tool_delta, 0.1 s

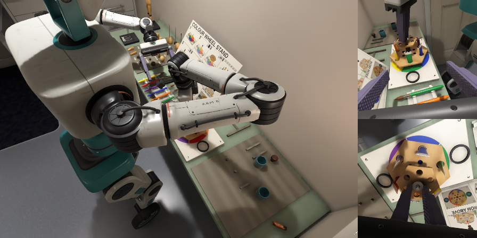R 71 656 506, 24 97 -1, 4 0 100, 23. L -60 622 699, 34 47 -81, -92 0 -39, 128. Base. Camera 787, 2 82 58, 100 -2 0

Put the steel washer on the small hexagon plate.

R501500504500500500490 L500500500 B500500500
